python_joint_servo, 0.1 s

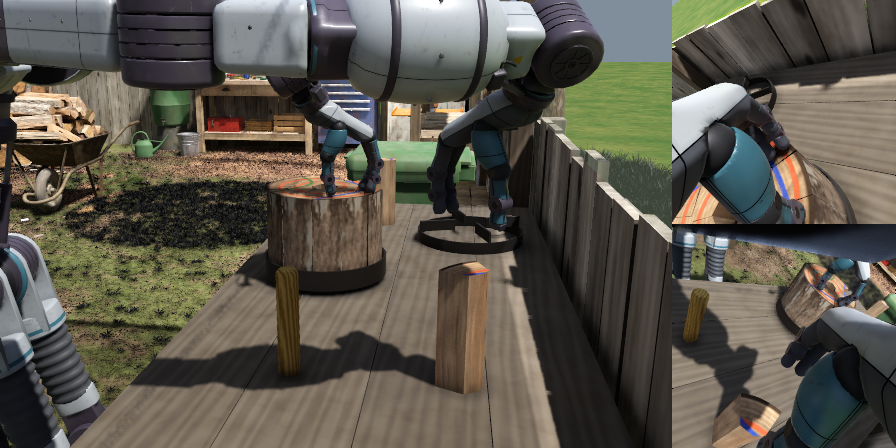R joints 95 40 -87 49 122 -101 -108, 768 -366 1119, 0 0 -100, -50 87 0, 87, tips 21 4 153, 30 111 155, 6 111 155. L joints 108 30 -111 117 57 -88 120, 622 48 1068, -1 0 -100, -87 -49 1, 63, tips 19 -16 153, 30 -101 155, 6 -98 155. Torso joints 560. Base. Camera 563 -1286 1344, 2 97 -26, 100 -2 -1
right.servo_j([1.665, 0.693, -1.512, 0.851, 2.136, -1.770, -1.877])
right.gripper.move(0.087)
right.move_thumb(0.021, 0.004, 0.153)
right.move_index(0.030, 0.111, 0.155)
right.move_middle(0.006, 0.111, 0.155)
left.servo_j([1.893, 0.531, -1.943, 2.034, 0.998, -1.544, 2.087])
left.gripper.move(0.063)
left.move_thumb(0.019, -0.016, 0.153)
left.move_index(0.030, -0.101, 0.155)
left.move_middle(0.006, -0.098, 0.155)
torso.move(0.560)
base.move(0.000, 0.000, 0.000)

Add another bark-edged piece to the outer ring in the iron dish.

right.move_index(0.030, 0.112, 0.154)
right.move_middle(0.006, 0.112, 0.155)
left.gripper.move(0.058)
left.move_thumb(0.020, -0.020, 0.153)
left.move_index(0.030, -0.100, 0.155)
left.move_middle(0.006, -0.096, 0.154)
